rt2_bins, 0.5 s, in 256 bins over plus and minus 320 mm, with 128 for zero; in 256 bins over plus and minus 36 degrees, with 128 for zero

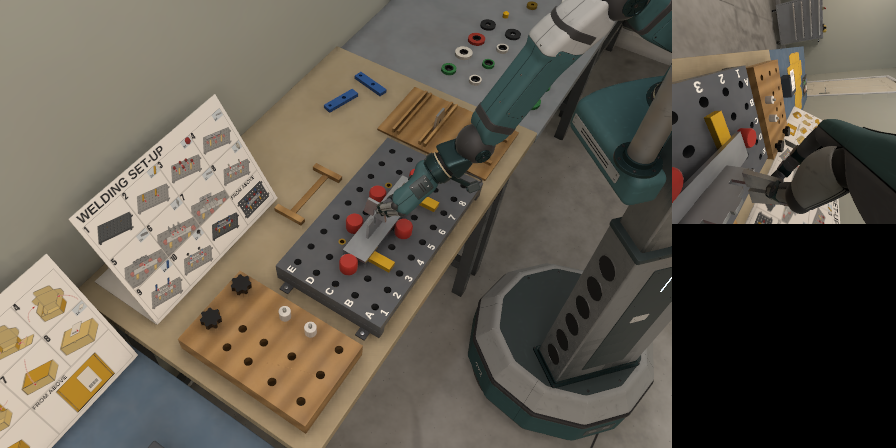R 64 638 991, 47 46 -75, -65 76 6, 0, tips 16 38 124, 17 53 126, 6 45 63. Base. Camera -716 949 2050, 58 -16 -80, -26 -97 0

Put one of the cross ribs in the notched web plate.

0 128 128 124 133 127 130 255 128 128 128 128 128 128 128 128 128 128 128 128
